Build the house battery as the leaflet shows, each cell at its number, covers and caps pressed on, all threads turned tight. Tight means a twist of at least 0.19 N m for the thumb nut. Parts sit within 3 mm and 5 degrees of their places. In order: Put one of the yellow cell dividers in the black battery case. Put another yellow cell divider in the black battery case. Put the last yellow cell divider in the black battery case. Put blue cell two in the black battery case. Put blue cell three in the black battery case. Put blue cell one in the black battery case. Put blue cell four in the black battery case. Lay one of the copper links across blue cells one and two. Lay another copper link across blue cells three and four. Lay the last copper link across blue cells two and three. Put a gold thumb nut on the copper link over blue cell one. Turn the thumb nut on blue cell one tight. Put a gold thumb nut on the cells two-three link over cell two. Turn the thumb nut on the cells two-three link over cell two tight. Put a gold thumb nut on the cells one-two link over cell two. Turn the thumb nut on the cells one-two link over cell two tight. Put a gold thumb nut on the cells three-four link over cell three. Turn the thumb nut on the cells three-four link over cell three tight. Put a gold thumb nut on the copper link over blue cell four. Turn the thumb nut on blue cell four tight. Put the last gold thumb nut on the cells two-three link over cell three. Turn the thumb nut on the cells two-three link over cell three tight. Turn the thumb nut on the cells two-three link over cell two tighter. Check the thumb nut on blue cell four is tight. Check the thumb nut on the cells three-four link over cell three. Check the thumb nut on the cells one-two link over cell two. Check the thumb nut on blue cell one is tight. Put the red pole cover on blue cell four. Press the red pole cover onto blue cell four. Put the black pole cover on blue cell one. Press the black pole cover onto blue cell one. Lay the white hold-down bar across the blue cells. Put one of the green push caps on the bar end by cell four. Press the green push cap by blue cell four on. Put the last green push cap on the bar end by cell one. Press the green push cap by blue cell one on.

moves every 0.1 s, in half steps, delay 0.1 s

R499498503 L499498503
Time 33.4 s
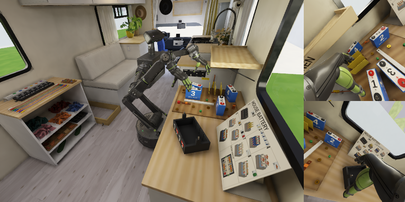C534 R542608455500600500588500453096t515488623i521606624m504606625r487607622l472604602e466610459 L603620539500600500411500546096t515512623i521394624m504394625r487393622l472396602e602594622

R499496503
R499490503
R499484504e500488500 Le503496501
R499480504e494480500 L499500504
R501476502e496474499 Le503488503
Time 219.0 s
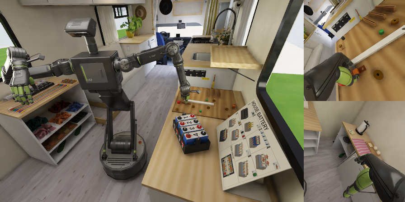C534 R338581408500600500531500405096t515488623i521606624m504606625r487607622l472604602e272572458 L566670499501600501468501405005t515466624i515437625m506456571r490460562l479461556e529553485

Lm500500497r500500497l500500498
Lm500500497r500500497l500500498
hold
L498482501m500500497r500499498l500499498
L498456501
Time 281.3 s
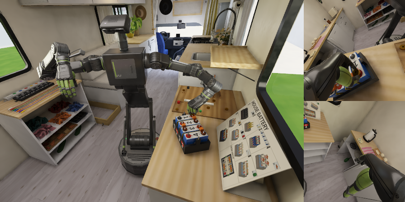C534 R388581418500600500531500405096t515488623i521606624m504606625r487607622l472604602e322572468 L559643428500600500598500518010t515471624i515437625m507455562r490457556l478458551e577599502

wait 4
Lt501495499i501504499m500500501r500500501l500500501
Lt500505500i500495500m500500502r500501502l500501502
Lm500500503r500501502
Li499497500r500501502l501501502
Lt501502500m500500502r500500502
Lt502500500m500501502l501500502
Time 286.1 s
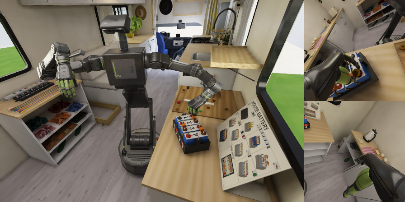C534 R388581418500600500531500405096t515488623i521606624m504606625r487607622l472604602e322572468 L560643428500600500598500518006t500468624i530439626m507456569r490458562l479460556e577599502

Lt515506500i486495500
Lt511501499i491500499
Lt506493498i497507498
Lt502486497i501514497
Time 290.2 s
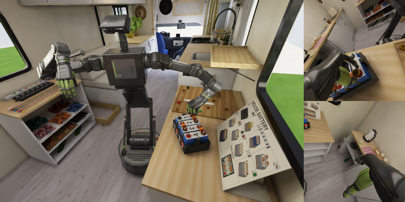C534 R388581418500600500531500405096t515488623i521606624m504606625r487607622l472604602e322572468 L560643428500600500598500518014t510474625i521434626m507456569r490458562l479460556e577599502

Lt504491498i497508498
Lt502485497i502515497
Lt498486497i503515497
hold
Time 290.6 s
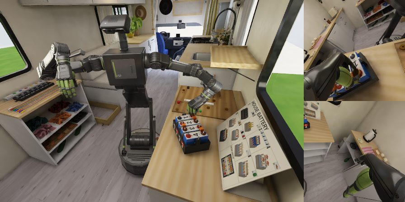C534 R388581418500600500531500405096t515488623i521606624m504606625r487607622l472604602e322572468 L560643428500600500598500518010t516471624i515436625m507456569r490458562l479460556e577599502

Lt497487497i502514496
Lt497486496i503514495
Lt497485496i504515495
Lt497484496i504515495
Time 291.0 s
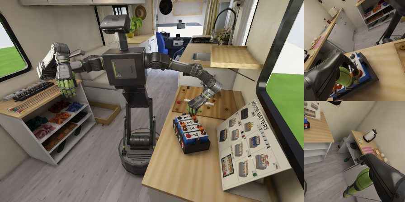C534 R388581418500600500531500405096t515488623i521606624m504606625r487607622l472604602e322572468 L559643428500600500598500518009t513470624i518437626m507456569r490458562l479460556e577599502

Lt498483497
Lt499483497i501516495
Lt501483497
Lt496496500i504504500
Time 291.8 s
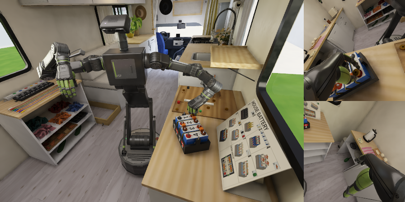C534 R388581418500600500531500405096t515488623i521606624m504606625r487607622l472604602e322572468 L560643428500600500598500518003t501467625i530441626m507456569r490458562l479460556e577599502

Lt511507500i489492500
Lt515507500i485494500
Lt512502500i489498500
Lt506495499i495506499
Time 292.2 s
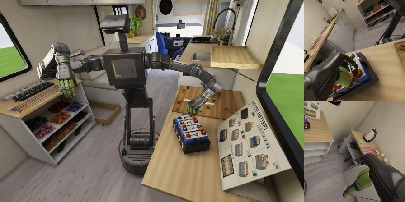C534 R388581418500600500531500405096t515488623i521606624m504606625r487607622l472604602e322572468 L560643428500600500598500518015t513474624i518433625m507456569r490458562l479460556e577599502

Lt502488498i500513498
Lt501485497i502516497
Lt498487497
Li503514496
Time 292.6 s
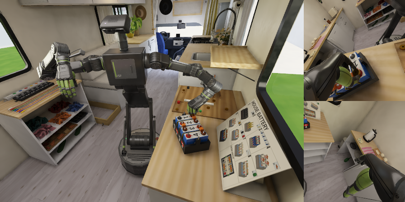C534 R388581418500600500531500405096t515488623i521606624m504606625r487607622l472604602e322572468 L559643428500600500598500517009t516471624i515437626m507456569r490458562l479460556e577599502

Lt497486496
Lt496485496i504514495
Lt496484496i504515495
Li504515495
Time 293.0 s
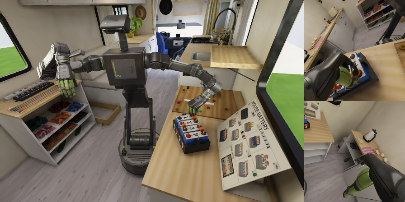C534 R388581418500600500531500405096t515488623i521606624m504606625r487607622l472604602e322572468 L559643428500600500598500518008t511470624i519438626m507456569r490458562l479460556e577599502

Lt498483497i503516496
Lt500483497
Lt502483497i500516495
L498500501t496497499i504503499
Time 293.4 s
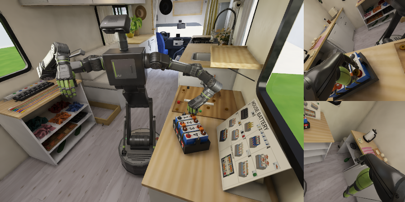C534 R388581418500600500531500405096t515488623i521606624m504606625r487607622l472604602e322572468 L560643428500600500598500518003t504467624i526441626m507456569r490458562l479460556e577599502

Lt495500499i505500499
Lt496502500i503498500
Lt500505500i498495500
Lt507507500i491493500
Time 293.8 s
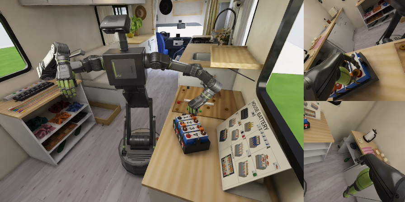C534 R388581418500600500531500405096t515488623i521606624m504606625r487607622l472604602e322572468 L560643428500600500598500518004t501467624i531440626m507456569r490458562l479460556e577599502

Lt514507500i486493500
Lt515505500i488495500
Lt509498499i493502499
Lt504490498i499510498
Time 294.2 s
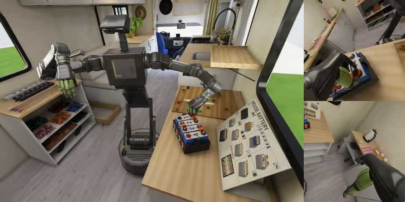C534 R388581418500600500531500405096t515488623i521606624m504606625r487607622l472604602e322572468 L559644428500600500598500518015t515474624i516433626m507456569r490458562l479460556e577599502

Lt501485497i502516497
Lt497486497i502515497
hold
Lt497486497i502514496
Li503514495
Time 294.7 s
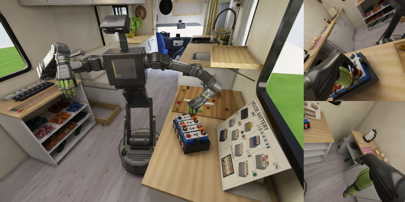C534 R388581418500600500531500405096t515488623i521606624m504606625r487607622l472604602e322572468 L559643428500600500598500517009t515471624i516437626m507456569r490458562l479460556e577599502

Lt497484496i505515495
Lt497483496i505515495
Lt497483496i504515495
Lt499482497i501516496
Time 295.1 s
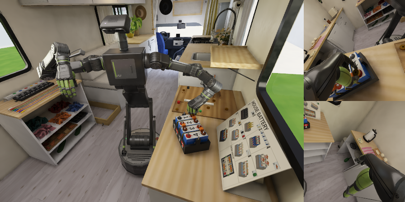C534 R388581418500600500531500405096t515488623i521606624m504606625r487607622l472604602e322572468 L559643428500600500598500518008t509470624i522438626m507456569r490458562l479460556e577599502

hold
Lt496496500i503504500
Lt495499499i504501499
Lt495501499i505499499
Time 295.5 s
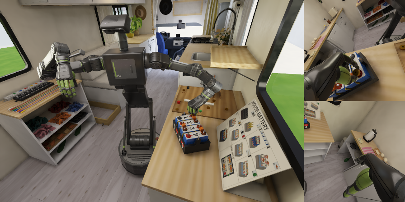C534 R388581418500600500531500405096t515488623i521606624m504606625r487607622l472604602e322572468 L559643428500600500598500518003t503466624i528441626m507456569r490458562l479460556e577599502

Lt499503500i501496500
Lt505507500i495493500
Lt512507500i488493500
Lt515506500i486495500
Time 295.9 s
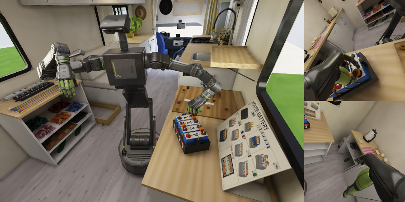C534 R388581418500600500531500405096t515488623i521606624m504606625r487607622l472604602e322572468 L560644428500600500598500518008t502469624i529437626m507456569r490458562l479460556e577599502

Lt511501500i491500500
Lt505493499i496507499
Lt502486497i501514497
Lt501485496i502515496
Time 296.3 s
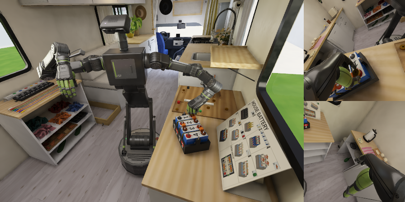C534 R388581418500600500531500405096t515488623i521606624m504606625r487607622l472604602e322572468 L559644428500600500598500518011t516472624i515436626m507456569r490458562l479460556e577599502

Lt497487496
Lt497487496i502514496
Lt497486497i503514496
Lt497485497i504514496
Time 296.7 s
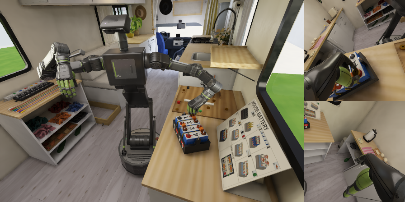C534 R388581418500600500531500405096t515488623i521606624m504606625r487607622l472604602e322572468 L559644428500600500598500518009t515470624i516437626m507456569r490458562l479460556e577599502

Lt496484497i504515496
Lt497483496i503515495
Lt498483496i502516495
Lt500483496i501516495
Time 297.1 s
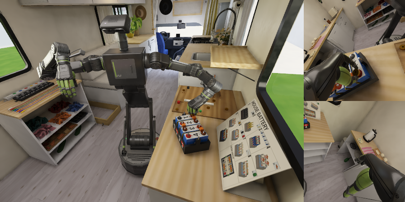C534 R388581418500600500531500405096t515488623i521606624m504606625r487607622l472604602e322572468 L560643429500600500598500518007t508469624i523438626m507456569r490458562l479460556e577599502

Lt502483497i499516495
Lt496498500i504502500
Lt495501500i505499500
Lt496503500i503497500
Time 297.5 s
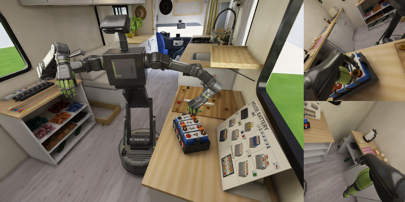C534 R388581418500600500531500405096t515488623i521606624m504606625r487607622l472604602e322572468 L559643428500600500598500518003t502466624i529441626m507456569r490458562l479460556e577599502

Lt502505500i497494500
Lt509507500i490493500
Lt515507500i486494500
Lt513503499i489498499
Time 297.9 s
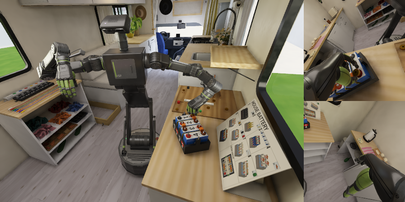C534 R388581418500600500531500405096t515488623i521606624m504606625r487607622l472604602e322572468 L559644428500600500598500518013t509473624i521434626m507456569r490458562l479460556e577599502

Lt507497499i494504499
Lt503489498i499511498
Lt501485497i501515497
Lt498486497i502514497
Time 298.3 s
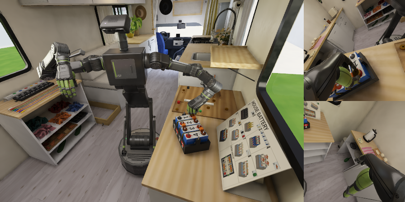C534 R388581418500600500531500405096t515488623i521606624m504606625r487607622l472604602e322572468 L559644428500600500598500518010t516471624i515437625m507456569r490458562l479460556e577599502

hold
Lt497486497i503514496
Lt497485496i504514495
Lt497485496i505515495
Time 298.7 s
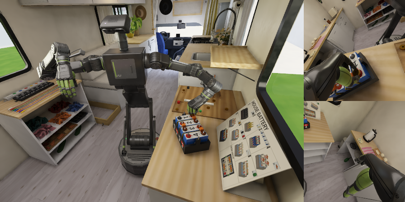C534 R388581418500600500531500405096t515488623i521606624m504606625r487607622l472604602e322572468 L559643428500600500598500518009t513470624i517437626m507456569r490458562l479460556e577599502

Lt497484496i505515495
Lt498483497i503516496
Lt500482497
Lt502483497i499516495
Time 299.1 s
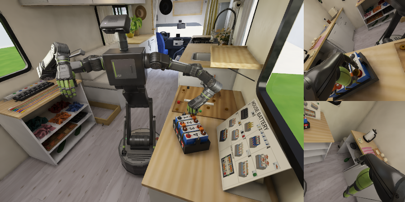C534 R388581418500600500531500405096t515488623i521606624m504606625r487607622l472604602e322572468 L559643428500600500598500518005t506468624i525440626m507456569r490458562l479460556e577599502

Lt496497499i503503499
Lt495500499i505500499
Lt495502500i503498500
Lt499504500i499496500
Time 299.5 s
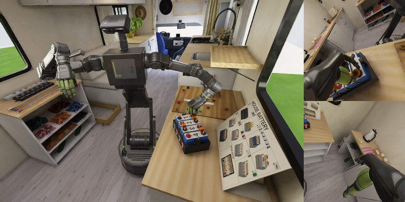C534 R388581418500600500531500405096t515488623i521606624m504606625r487607622l472604602e322572468 L559643428500600500598500518003t501467624i530441625m507456569r490458562l479460556e577599502

Lt507507500i493493500
Lt514507500i487493500
Lt515505500i487495500
Lt510499500i492501500
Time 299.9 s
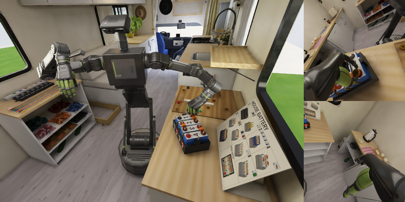C534 R388581418500600500531500405096t515488623i521606624m504606625r487607622l472604602e322572468 L559644428500600500598500518015t513474624i518433626m507456569r490458562l479460556e577599502

Lt504492498i497509498
Lt501486497i501515497
Lt497486497i502515497
Lt498486497
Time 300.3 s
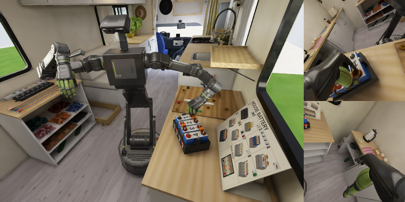C534 R388581418500600500531500405096t515488623i521606624m504606625r487607622l472604602e322572468 L559644428500600500598500517010t516471624i515437626m507456569r490458562l479460556e577599502

Lt498486497i503514496
Lt497486496
Lt496485496i504515495
Lt496484496i504515495
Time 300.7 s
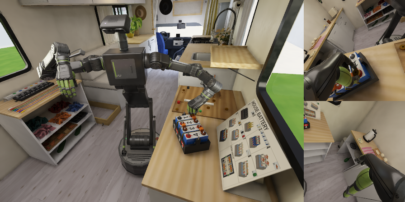C534 R388581418500600500531500405096t515488623i521606624m504606625r487607622l472604602e322572468 L559643428500600500598500518009t514471624i517437626m507456569r490458562l479460556e577599502

Lt497483496i504515495
Lt499482497i503516495
Li501516495
Lt496496500i504504500
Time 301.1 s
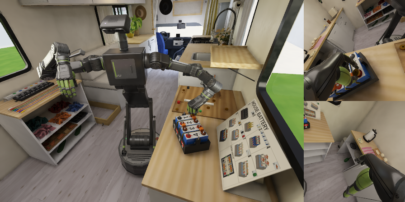C534 R388581418500600500531500405096t515488623i521606624m504606625r487607622l472604602e322572468 L560643428500600500598500518004t505467624i527440626m507456569r490458562l479460556e577599502

Lt495498500i503501500
Lt495501500i504499500
Lt498502499i501497499
Lt504506499i496494499
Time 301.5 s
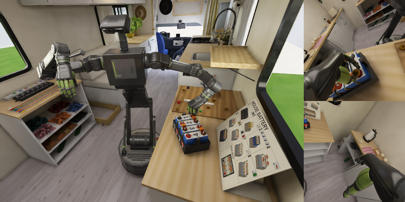C534 R388581418500600500531500405096t515488623i521606624m504606625r487607622l472604602e322572468 L559643428500600500598500518005t501468625i531440626m507456569r490458562l479460556e577599502

Lt511507500i489492500
Lt515507500i486494500
Lt511502500i489498500
Lt506495499i495506499
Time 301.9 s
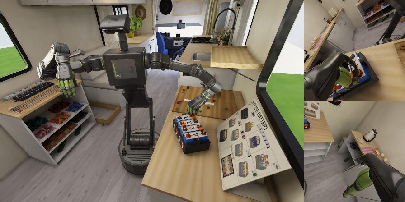C534 R388581418500600500531500405096t515488623i521606624m504606625r487607622l472604602e322572468 L559644428500600500598500518015t515474624i516433625m507456569r490458562l479460556e577599502

Lt502487498i500513498
Lt501485497i502516497
Lt498486497
Li503514496
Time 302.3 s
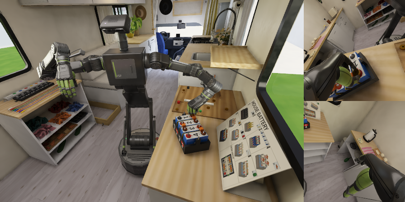C534 R388581418500600500531500405096t515488623i521606624m504606625r487607622l472604602e322572468 L559643428500600500598500517010t515471624i515437626m507456569r490458562l479460556e577599502

Lt497486496
Lt497485496i504514495
Lt496484496i504515495
Lt497483496i504515495
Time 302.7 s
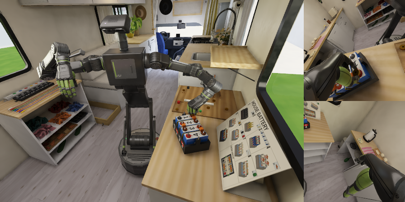C534 R388581418500600500531500405096t515488623i521606624m504606625r487607622l472604602e322572468 L559643428500600500598500518009t512471624i518437626m507456569r490458562l479460556e577599502

Lt498482497i503516496
hold
Lt502483497i499516495
Lt496498499i503503499
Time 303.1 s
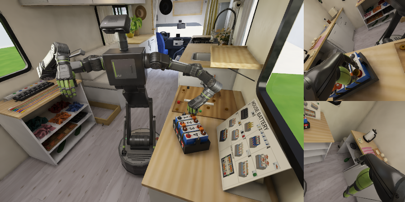C534 R388581418500600500531500405096t515488623i521606624m504606625r487607622l472604602e322572468 L559643428500600500598500518003t504466624i526441626m507456569r490458562l479460556e577599502

Lt495501499i505500499
Lt496502500i504498500
Lt501505500i499495500
Lt508507500i492493500
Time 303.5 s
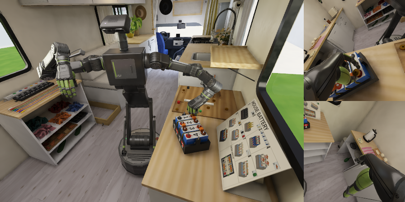C534 R388581418500600500531500405096t515488623i521606624m504606625r487607622l472604602e322572468 L560644428500600500598500518006t500469624i530439626m507456569r490458562l479460556e577599502

Lt514507500i486493500
Lt514505500i487496500
Lt509498499i493502499
Lt504490498i499510498
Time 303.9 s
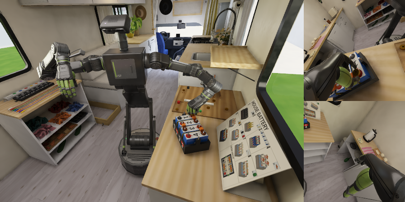C534 R388581418500600500531500405096t515488623i521606624m504606625r487607622l472604602e322572468 L559644428500600500598500518015t516474624i516433626m507456569r490458562l479460556e577599502

Lt501484497i501515497
Lt498486497i502514497
Lt497487497i502514497
Lt497486496i503514496
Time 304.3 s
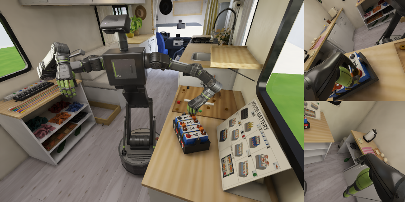C534 R388581418500600500531500405096t515488623i521606624m504606625r487607622l472604602e322572468 L559643428500600500598500517009t515471624i516437626m507456569r490458562l479460556e577599502

Lt497486496i503514495
Lt497485496i504515495
Lt497484496i504515495
Lt497483497i503515496
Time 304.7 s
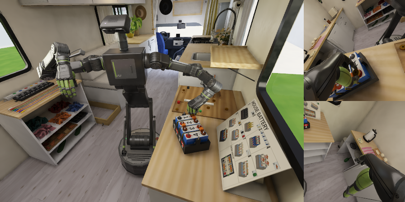C534 R388581418500600500531500405096t515488623i521606624m504606625r487607622l472604602e322572468 L559643428500600500598500518008t510470624i521438626m507456569r490458562l479460556e577599502

Lt499482497i502516495
hold
Lt496496500i503503500
L498500501t495499500i503500500
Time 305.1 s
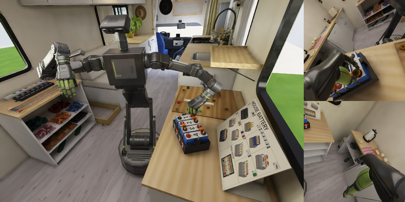C534 R388581418500600500531500405096t515488623i521606624m504606625r487607622l472604602e322572468 L560643428500600500598500518003t503466624i528441626m507456569r490458562l479460556e577599502

Lt495501500i504499500
Lt499503499i501497499
Lt505506500i495493500
Lt512507500i488492500
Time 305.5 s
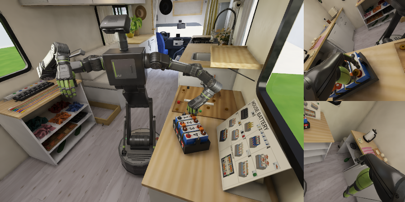C534 R388581418500600500531500405096t515488623i521606624m504606625r487607622l472604602e322572468 L559644428500600500598500518006t501468624i530439625m507456569r490458562l479460556e577599502

Lt515506500i486494500
Lt511501499i490500500
Lt505494498i496508499
Lt502487497i501514497
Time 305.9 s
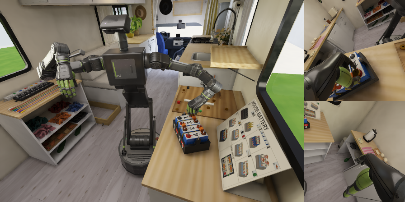C534 R388581418500600500531500405096t515488623i521606624m504606625r487607622l472604602e322572468 L559644428500600500598500518013t516473624i515435626m507456569r490458562l479460556e577599502

Lt501485497i502515497
Lt497486497i502514496
Li502514496
L499498503t497486496i504514495
